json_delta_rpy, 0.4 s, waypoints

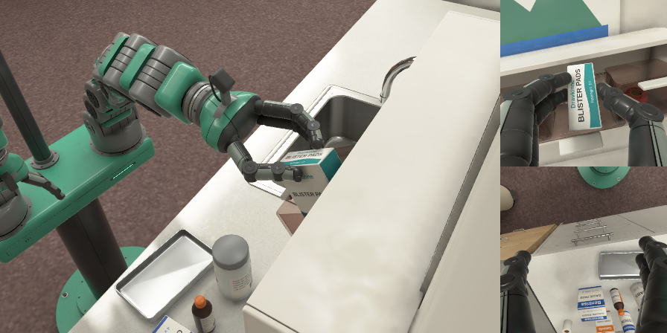R 414 -214 1161, 0 0 -100, 0 100 0, 126, tips 0 -75 146, 12 74 147, -12 74 147. L 933 -5 1463, 100 3 -7, 2 -98 -21, 27, tips 0 22 145, 12 -22 146, -12 -23 147. Camera 1163 -344 1865, -48 51 -71, 76 65 -5

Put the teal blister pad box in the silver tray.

{"right": {"position": {"x": 0.0, "y": 0.2, "z": 0.0}}, "left": {"position": {"x": -46.7, "y": -6.8, "z": 52.7}, "rotation": {"roll": 1.3, "pitch": 1.1, "yaw": -2.2}, "grip": 0.10, "thumb": {"thumb_x": 0.0, "thumb_y": -15.3, "thumb_z": -5.6}, "index": {"index_x": 0.0, "index_y": 11.8, "index_z": -3.9}, "middle": {"middle_x": 0.0, "middle_y": 14.7, "middle_z": -4.8}}}
